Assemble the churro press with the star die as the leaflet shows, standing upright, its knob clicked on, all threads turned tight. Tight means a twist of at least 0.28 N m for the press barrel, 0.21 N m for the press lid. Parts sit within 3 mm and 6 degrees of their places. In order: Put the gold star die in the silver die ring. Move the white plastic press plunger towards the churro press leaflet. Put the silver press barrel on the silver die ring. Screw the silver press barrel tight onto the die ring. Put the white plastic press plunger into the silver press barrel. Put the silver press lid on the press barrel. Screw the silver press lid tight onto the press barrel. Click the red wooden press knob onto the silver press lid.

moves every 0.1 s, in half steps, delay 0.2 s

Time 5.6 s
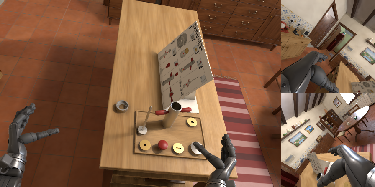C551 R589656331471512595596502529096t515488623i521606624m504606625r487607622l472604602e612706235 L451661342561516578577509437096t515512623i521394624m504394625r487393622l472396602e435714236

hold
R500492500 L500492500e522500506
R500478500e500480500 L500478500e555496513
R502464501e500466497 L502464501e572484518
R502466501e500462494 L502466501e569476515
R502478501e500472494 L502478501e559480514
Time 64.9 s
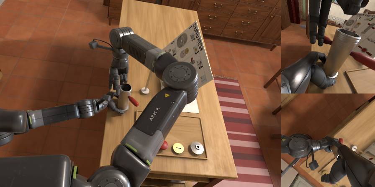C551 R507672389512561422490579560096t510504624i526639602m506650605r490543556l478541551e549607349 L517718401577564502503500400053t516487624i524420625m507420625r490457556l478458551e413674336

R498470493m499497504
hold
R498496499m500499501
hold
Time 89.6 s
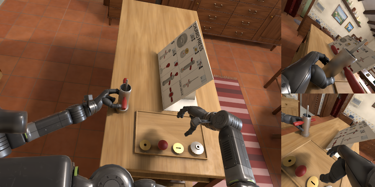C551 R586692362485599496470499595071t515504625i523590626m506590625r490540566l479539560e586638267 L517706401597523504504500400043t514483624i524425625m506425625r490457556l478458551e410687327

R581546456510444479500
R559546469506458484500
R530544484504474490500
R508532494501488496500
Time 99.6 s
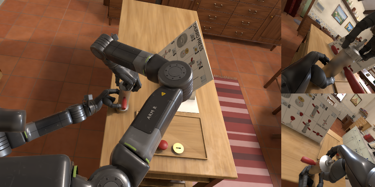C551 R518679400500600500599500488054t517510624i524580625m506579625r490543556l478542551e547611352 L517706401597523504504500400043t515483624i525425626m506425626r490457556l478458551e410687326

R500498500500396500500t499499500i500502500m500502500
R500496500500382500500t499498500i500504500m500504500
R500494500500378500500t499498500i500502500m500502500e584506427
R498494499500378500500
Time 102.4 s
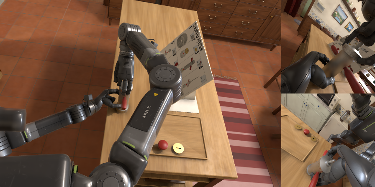C551 R517679401500600500505500400059t515509624i524583625m507583625r490541565l479539560e542620357 L516706401597523504504500400043t515483624i525425626m506425626r490457556l478458551e410687326

R498498499501498498500
Rt500502500
Rt500501500r500500501
R500496497500502500500i500495500m500495500
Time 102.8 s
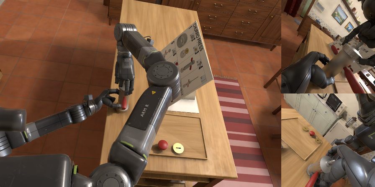C551 R518679401500600500516500401059t515509624i524583625m507583625r490541565l479539560e540618357 L517706401597523504504500400043t515483624i525425626m506425626r490457556l478458551e410687326

R500496497500504500500
R500498497500518500500i500495500m500495500
R497498497500536500500t501511499m500496499r500500499
R498498499500564500500t502530495i499488498m499488497r500500497l500500498e519508490
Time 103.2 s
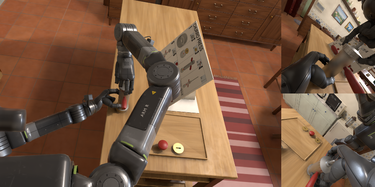C551 R518679401500600499511499401056t515509624i524580626m507580625r491541566l479539560e540618357 L516706401597523504504500400043t515483624i525425626m506425626r490457556l478458551e410687326

R498498499501588498500t505545487i498480496m499480494l500500497
R498498499501606498500t505547485i498477495m499478493r499500497l501500497e555504471
R498498496502610501500t505547484i497475494m499475492r499500497l501501497
R500498497502612501500r500500497
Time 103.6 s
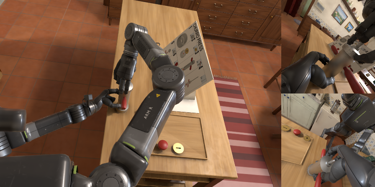C551 R518679401501600499457500410052t514513624i524579625m506580625r490540563l479539557e547620354 L516706401597523504504500400043t515483624i525425626m506425626r490457556l478458551e410687326

R500498497502610501500t505546485r500500497l500500498e585500436
R500498497501610498500t505542488i498477495m501478494r500501497l500500498
R500498497501610498500t504537490i498480496m501481495l500500498e577494424
R500498497503610500500t503532493i498483497m501484496r500501497l500501498
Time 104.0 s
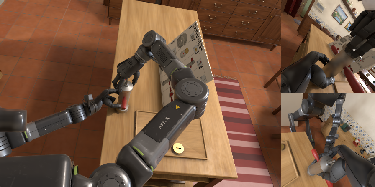C551 R518679401501600499406501466052t514513624i524579625m505580625r490541559l479540554e563620341 L517706401597523504504500400043t515483624i525425626m506425626r490457556l478458551e410687326

R500498497503610500500t503528495i498485498m500486497l500501498e561492421
R500498497503604500500t503525496i498487498m500487497r500501498
R498498496503592500500t503524496l500501499
R497498497503582500500t503529495i498485498m500485497r499501499e521486460
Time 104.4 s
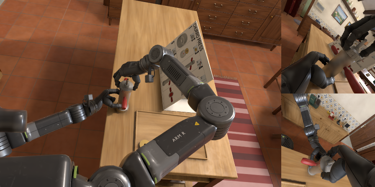C551 R518679401501600499405501532053t515512624i524580625m506580625r490541557l478541552e573619330 L517706401597523504504500400043t515483624i525425626m506425626r490457556l478458551e410687326

R497498497501576498500t503537490i498481496m499481495
R498498496501574498500t504546485i498476495m499477493e509502484
R498500496500574497500t504547484i498475494m499476492r500501500e508518491
R500498497500578500500e502526504
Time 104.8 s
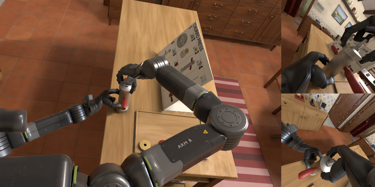C551 R518679401500600500443500582052t515513624i524579625m506580625r489542556l478541551e578616320 L517706401597523504504500400043t515483624i525425626m506425626r490457556l478458551e410687326

R500498497500584500500t505544486i497476495m500477493e496528517
R500498497500592500500t504541488i497478496m500479494
R498500499498600499500t503536491i497481497m500482496
R496500499498608499500t502530493i498484497m501485496
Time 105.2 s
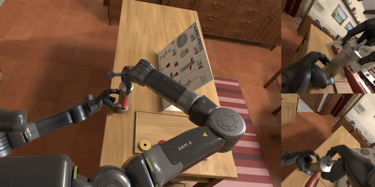C551 R518679400499600500498500600052t515513624i524580625m506580625r490543556l478541551e577621323 L517706401597523504504500400043t514483624i525425626m506425626r490457556l478458551e410686326

R496500499500610497500t502526495i498485498m501486497
R498500499500612497500t502524496i498486498e426474579
R500498497498612499500t502526495i498485498
R500498497498610499500t502531493i498483497m499484496e427488563
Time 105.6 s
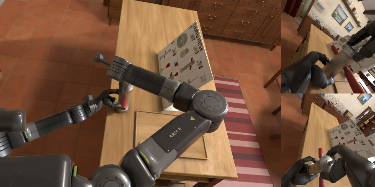C551 R518679401500600500567500574053t515512624i524580625m507580625r490543556l478541551e565617339 L517706401597523504504500400043t515483624i525425626m506425626r490457556l478458551e410687326

R498500496498610499500t503539490i498480496m499481495e425486556
R498498496498602499500t504545486i497476495m499477493e427470545 Lt506454481i496525492m500523491
R498498496498584499500e441472531
R500498497500556500500e464482517
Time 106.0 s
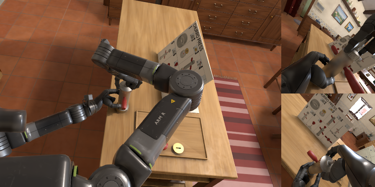C551 R518679401500600500599500516052t515512624i524579625m506580625r490543556l478541551e554615348 L517706401597523504504500400043t514483624i525426626m506425626r490457556l478458551e410687326

R500498497500528500500t504543487i498478495m500479494
Rt503540489i498479496m500481495
Rt503536491i498481496m500482495
Rt502532493i497483497m501484496
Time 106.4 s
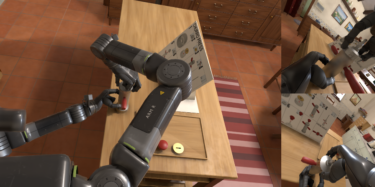C551 R518679401500600499598500481052t515512624i524579625m506579625r490543556l478541551e545611353 L517706401597523504504500400043t515483624i523426626m507425625r490457556l478458551e410687326

Rt502527495i498486498m501487497
Rt500512499i499494499m500494499
R497498497500496500500t500501500i501500500m499500500
R497498497500478500500t500499500i500501500m499501500
R497498497500456500500t500499500i500502500m500502500
R500498497503426500500t499499500i500502500m500502500e542486470
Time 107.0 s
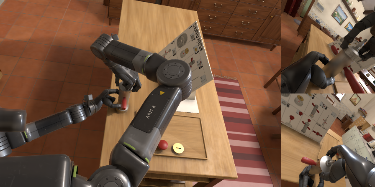C551 R518679401500600499599500484056t516510625i525580625m506581625r490543556l478541551e546611352 L516706401597523504504500400043t515484624i523426626m507425625r490457556l478458551e410687326

R500496497502398501500t499497499i500504500m500504500
R500496497500384500500r500500503l500499504
R498496499500382500500t499500500i499501500m500501500r500498506l500499503e583506432
R497498497500382500500t500502500i499499500r500499504l501498506
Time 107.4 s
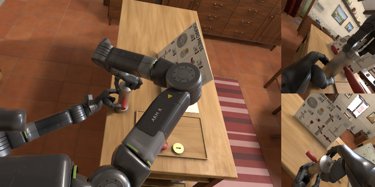C551 R518680401500600500595500530060t516508624i525583625m506583625r490543556l478541551e553609347 L516706401597523504504500400043t515483624i523426626m507425625r490457556l478458551e410687326

R497496497502382501500t500503501r500498505e579522418
R498498496502388501500i500499500l500500503
R498496499502394501500r500498503l500500502
R498496499502404501500t500501500r500500502
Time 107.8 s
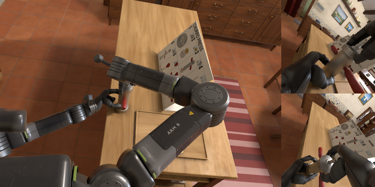C551 R518680400501600499532501595060t515509624i524584625m506584625r490541563l479539557e572613329 L516706401597523504504500400043t515483624i523426626m507425625r490457556l478458551e410687326

R498496499500414503500r500500502 Lt505454482i498524493
R498498499500420503500m501499500l501500501
R500498500499422502500i500498500
R500498500500424500500
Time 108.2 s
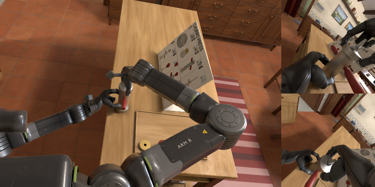C551 R518679400501600499474501597059t515510625i524584625m506584625r490540565l478539559e578617321 L516706401597523504504500400043t515483624i523426626m507425625r490457556l478458551e410687326

R498496499502424501500e498528511
R498496499502420501500m500499500e493540523
R500498497499408502500
R497498497500400500500
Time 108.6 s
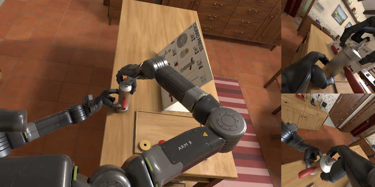C551 R518679401501600500424501565058t515510625i524583625m507584625r490540566l479539560e578623323 L516706401597523504504500400043t515484624i523426626m507425625r490457556l478458551e410687326

R496498499502390501500
R497498497500386500500
R497498497500380500500e422500586
R498498499500380500500
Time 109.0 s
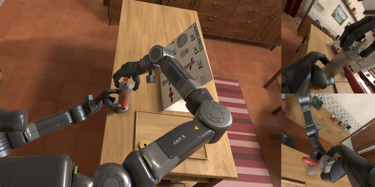C551 R518680401500600500400500499058t515510625i524583625m506584625r490540566l479539560e569626336 L517706401597523504504500400043t515484624i523426626m507425625r490457556l478458551e410687326

R498496499500380500500
R500498497498380499500i500501500e410498565
R500496497500382497500
R498496499501382496500e429470539
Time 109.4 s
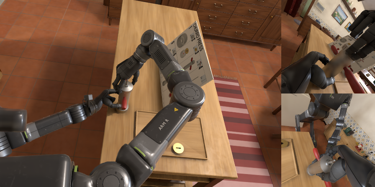C551 R518680401499600500427499432058t515510625i524583625m507583625r490540566l479539560e556626348 L517706401597523504504500400043t515484624i523426626m507425625r490457556l478458551e410687326

R498496499503402497500e446458525
R500496497500424497500e463460513
R503496497500458497500
R500498497
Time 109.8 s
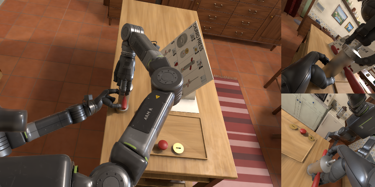C551 R518679401499600500503500400059t515510625i524584625m507583625r490540566l479539560e541620357 L516706401597523504504500400043t515484624i523426626m507425625r490457556l478458551e410687326

Rt499501500
hold
Rt499502500
Rt499500500i500495500m500495500
